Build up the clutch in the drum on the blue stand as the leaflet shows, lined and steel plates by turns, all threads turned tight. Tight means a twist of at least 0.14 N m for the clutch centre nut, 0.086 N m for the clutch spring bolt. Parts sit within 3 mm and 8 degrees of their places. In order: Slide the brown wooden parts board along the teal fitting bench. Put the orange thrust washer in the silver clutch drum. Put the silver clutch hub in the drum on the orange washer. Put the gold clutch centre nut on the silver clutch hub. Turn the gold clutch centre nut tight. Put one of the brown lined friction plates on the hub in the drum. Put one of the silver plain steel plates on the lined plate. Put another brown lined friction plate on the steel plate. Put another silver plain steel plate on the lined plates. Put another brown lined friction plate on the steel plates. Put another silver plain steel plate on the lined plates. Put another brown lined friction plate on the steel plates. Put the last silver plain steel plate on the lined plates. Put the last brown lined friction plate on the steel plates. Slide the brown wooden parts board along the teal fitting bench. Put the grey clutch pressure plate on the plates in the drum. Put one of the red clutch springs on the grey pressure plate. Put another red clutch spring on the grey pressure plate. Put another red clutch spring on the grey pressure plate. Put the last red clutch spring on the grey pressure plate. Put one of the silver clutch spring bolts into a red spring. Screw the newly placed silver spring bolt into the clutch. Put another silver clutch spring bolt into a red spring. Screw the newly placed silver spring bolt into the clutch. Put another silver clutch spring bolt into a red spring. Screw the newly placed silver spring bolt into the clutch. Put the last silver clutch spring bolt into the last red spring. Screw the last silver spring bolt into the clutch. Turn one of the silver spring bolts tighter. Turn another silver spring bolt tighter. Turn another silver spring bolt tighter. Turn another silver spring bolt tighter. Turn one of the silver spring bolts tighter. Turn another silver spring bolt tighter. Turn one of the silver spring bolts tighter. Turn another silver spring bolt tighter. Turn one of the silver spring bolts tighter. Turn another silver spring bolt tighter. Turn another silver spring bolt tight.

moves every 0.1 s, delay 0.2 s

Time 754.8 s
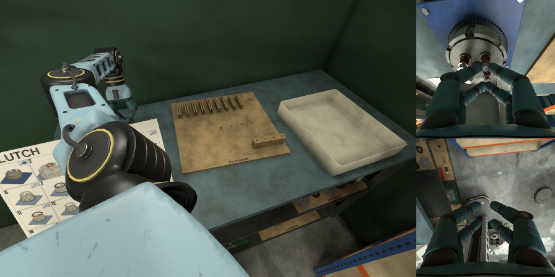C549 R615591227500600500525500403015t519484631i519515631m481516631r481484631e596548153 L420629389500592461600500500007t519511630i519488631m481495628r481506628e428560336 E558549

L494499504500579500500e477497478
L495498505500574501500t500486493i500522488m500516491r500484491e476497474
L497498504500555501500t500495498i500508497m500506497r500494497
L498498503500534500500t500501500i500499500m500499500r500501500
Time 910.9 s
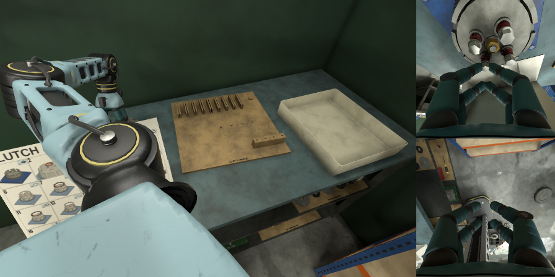C549 R615590227500600500525500403015t519484631i519515631m481516631r481484631e597549153 L413629376494591458599500487008t518512631i519488630m481495629r481506628e420553327 E558549

L497499499500521500500
L498499499500516500500t500488495i499518492m500512494r500489495
Lt500485494i499521489m500515492r500485492
Lt499483492i500525486m500518489r500482489
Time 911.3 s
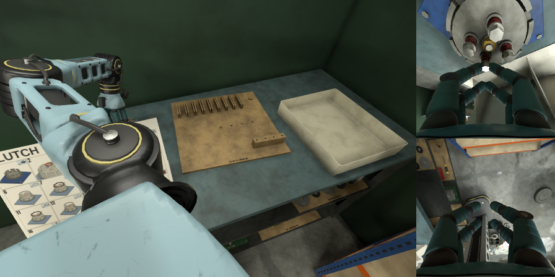C549 R615590227500600500525500403015t519484631i519515631m481516631r481484631e597549153 L412629377485591460594500466008t519512630i519488631m481495629r481506628e419552327 E558549

Lt499481491i500528483m500521487r500479487
Lt499480489i500531480m500524484r500476484
Lt499478488i500534477m500526481r500474482
L499499499500501500500
L498499499500506500500e498502499
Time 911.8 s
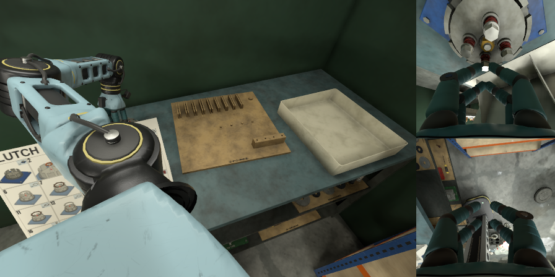C549 R615590227500600500525500403015t519484631i519515631m481516631r481484631e597549153 L412629377484591461593500463007t520511630i519488631m481495628r481505628e419551326 E558549

L498499500500511500500m500526482
L498499500500511500500
hold
hold
hold
